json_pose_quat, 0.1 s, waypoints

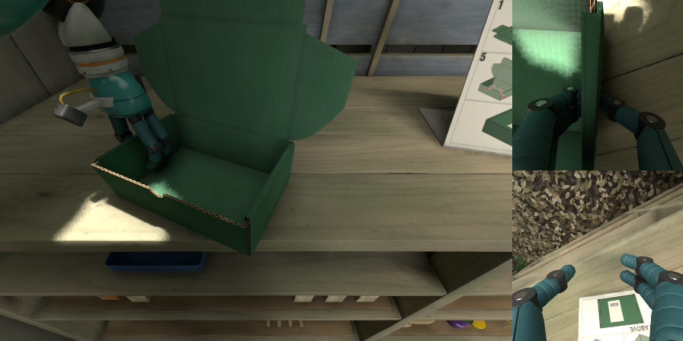R 315 -674 914, 0 -1 -100, 41 91 -1, 57, tips 0 -37 145, 12 37 147, -12 37 147. L 488 193 805, -3 -7 -100, 42 91 -8, 4, tips 0 8 143, 12 -12 145, -12 -12 145. Base. Head 0 42. Camera 191 0 1041, 74 0 -67, 0 -100 0
{"right": {"position": [0.315, -0.674, 0.914], "rotation": [0.000, 0.211, 0.978, -0.003], "gripper": 0.057, "thumb": [0.000, -0.037, 0.145], "index": [0.012, 0.037, 0.147], "middle": [-0.012, 0.037, 0.147]}, "left": {"position": [0.488, 0.193, 0.805], "rotation": [0.008, -0.215, -0.976, 0.037], "gripper": 0.004, "thumb": [0.000, 0.008, 0.143], "index": [0.012, -0.012, 0.145], "middle": [-0.012, -0.012, 0.145]}, "base": [0.000, 0.000, 0.000], "head": [0.000, 0.734]}

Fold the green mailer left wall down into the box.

{"right": {"position": [0.315, -0.673, 0.914], "gripper": 0.058}, "left": {"position": [0.488, 0.192, 0.805], "rotation": [0.008, -0.208, -0.977, 0.035], "gripper": 0.000, "thumb": [0.000, -0.011, 0.132], "index": [0.012, -0.001, 0.140], "middle": [-0.012, 0.001, 0.140]}, "base": [-0.003, -0.026, 0.017], "head": [0.011, 0.721]}
